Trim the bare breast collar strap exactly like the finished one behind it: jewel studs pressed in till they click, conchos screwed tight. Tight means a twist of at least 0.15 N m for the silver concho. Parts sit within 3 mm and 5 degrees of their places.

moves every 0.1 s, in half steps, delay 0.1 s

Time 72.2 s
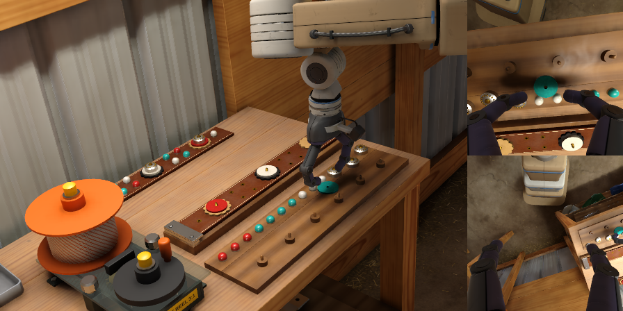C529 R617603542500600500408500462126t500426646i500574647e673524548 L529671519500600500428500431049t500534631i500467632e511577476

L501524499e504510510
L503518497e502502509
L504512499t500495499i500505499e501502504
L504508499
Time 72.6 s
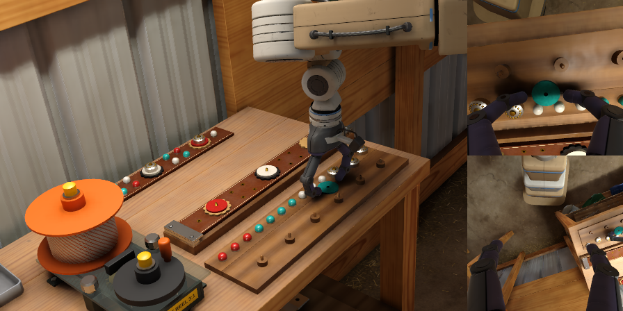C529 R617603542500600500408500462126t500426646i500574647e673524548 L529676519500600500427500431048t500532631i500468631e512578477

L501504499
Lt500494500i500505500
Lt500493500
hold
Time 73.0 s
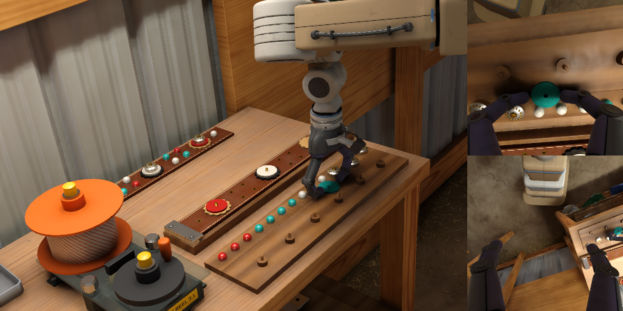C529 R617603542500600500408500462126t500426646i500574647e672524548 L529676520500600500427500431038t500526630i500471630e512578477

Li500505500
Lt500503500i500501500
Lt500501499i500504499
Lt500500499i500505499
Lt500498499
hold
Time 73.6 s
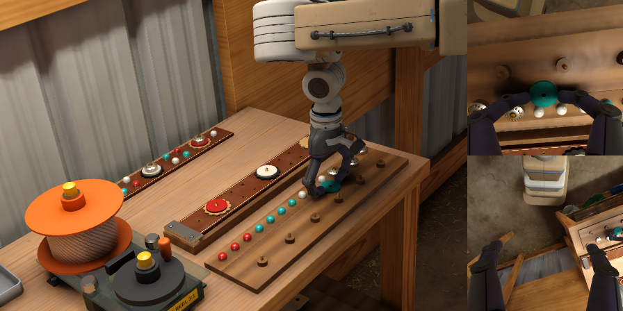C529 R617603542500600500408500462126t500426646i500574647e672524548 L529677520500600500427500431036t500525629i500472629e512578477

L502494496
L502488496
L503482497i500504499
L503478500t500498500i500504499
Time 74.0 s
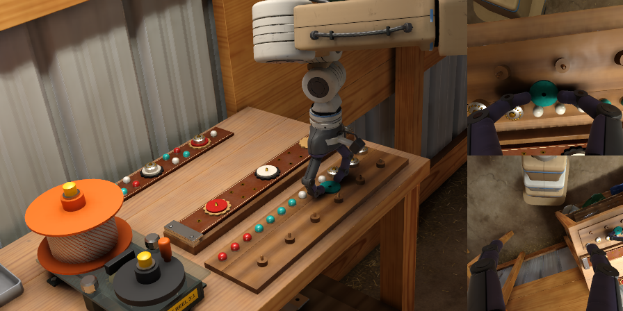C529 R617603542500600500408500462126t500426646i500574647e673524548 L529676519500600500427500431034t500525629i500474630e511578477

L503476500
L503472500
L503462503500504500500t500497499i500504499
L501456510500510500500
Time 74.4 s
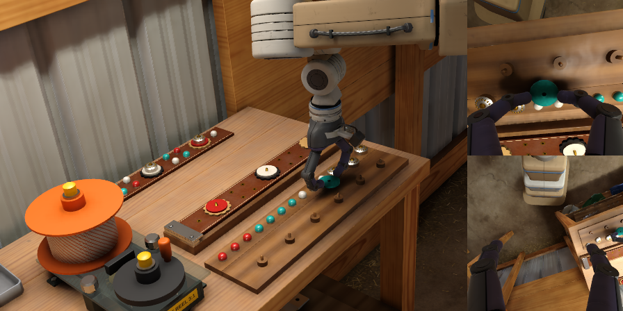C529 R617603542500600500408500462126t500426646i500574647e673524548 L529671519500600500427500431034t500525630i500474630e511575476

L499470523499520499500
L500486538499528499500
L498496557500532500500
L496496569501534501500
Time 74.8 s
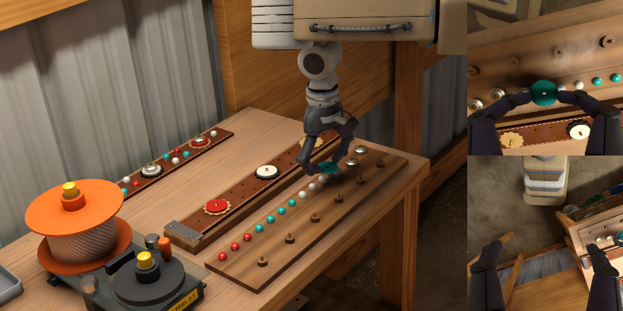C529 R617603542500600500408500462126t500426646i500574647e673524548 L528666525501600500418500443034t500524630i500474630e513573482

L494496573501534501500
L494496573501534501500
L495498572501534501500
L495498572501534501500
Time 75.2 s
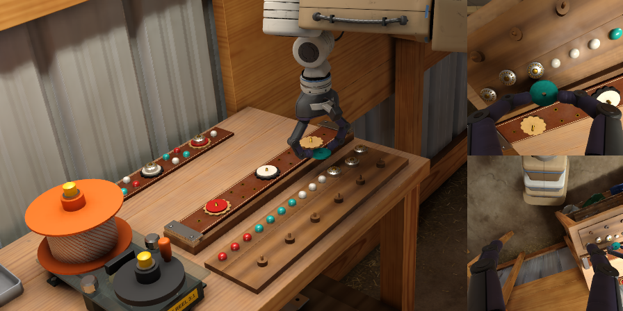C529 R617603542500600500408500462126t500426646i500574647e673524548 L526666541500600500406500465034t500524630i500474630e519573495

L495496572501534501500
L494496571500532500500
L496502558501528501500
L500506541501522501500
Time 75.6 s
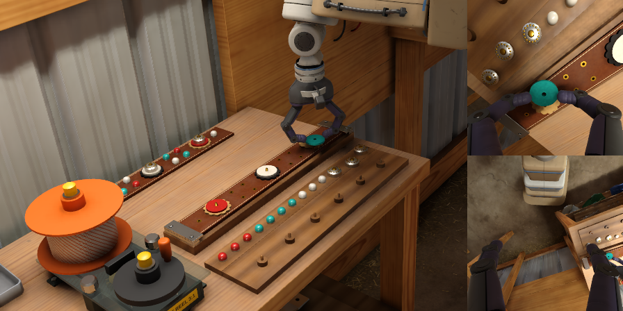C529 R617603542500600500408500462126t500426646i500574647e673524548 L525666556501600500401501488034t500524630i500474630e530574508

L499506520501514501500
L500500506
L501496499501500501500
hold
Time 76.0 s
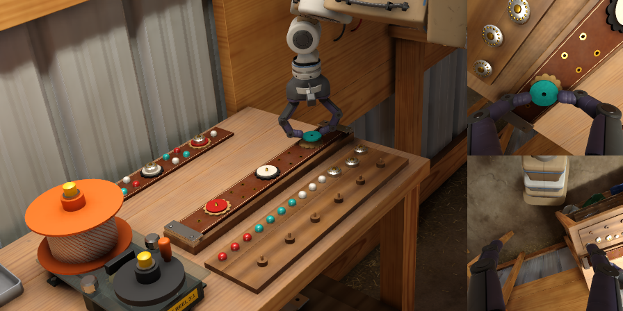C529 R617603542500600500408500462126t500426646i500574647e672524548 L524668560500600500400500496034t500524630i500474630e533575511

hold
L501502499
L500506500
L500510500
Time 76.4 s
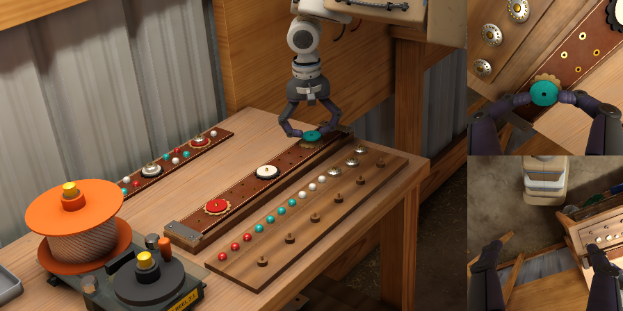C529 R617603542500600500408500462126t500426646i500574647e673524548 L524668560500600500400500496034t500524630i500474630e534576511

L501510499
L502508496
L503504497
hold
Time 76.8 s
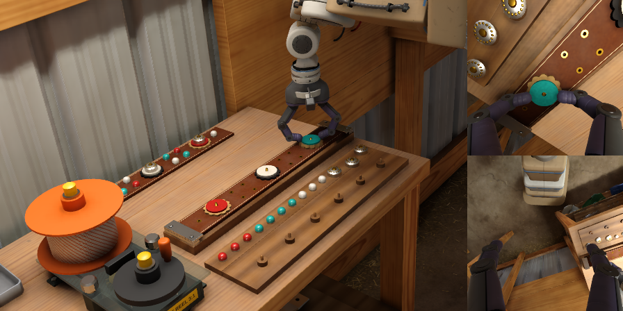C529 R617603542500600500408500462126t500426646i500574647e673524548 L524671560500600500400500496034t500524630i500474630e534577512

hold
hold
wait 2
L503496494
hold
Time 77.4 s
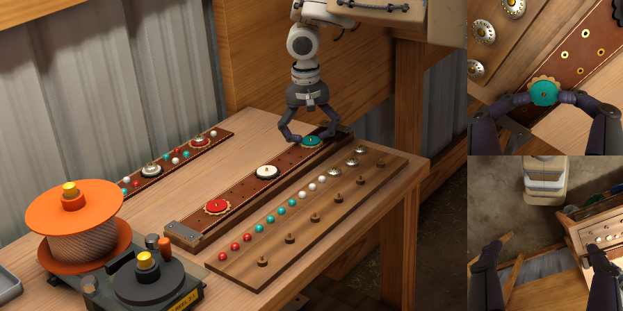C529 R617603542500600500408500462126t500426646i500574647e673524548 L524671560500600500400500496034t500524630i500474630e534578512

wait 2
Lt500499499i500502499
Lt500501500i500501500
Lt500502500i500498500
Lt500505500i500495500
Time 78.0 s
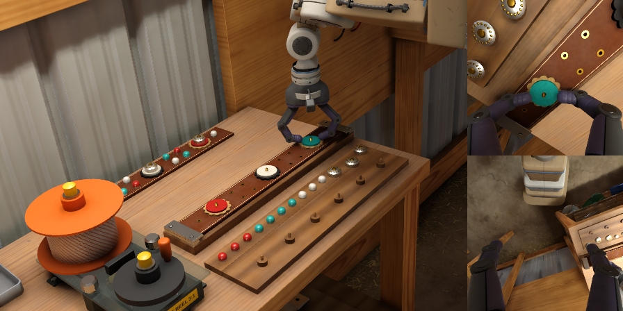C529 R617603542500600500408500462126t500426646i500574647e673524548 L524671560500600500400500496034t500525630i500474630e534577511

Lt500507500
hold
Li500498501
hold
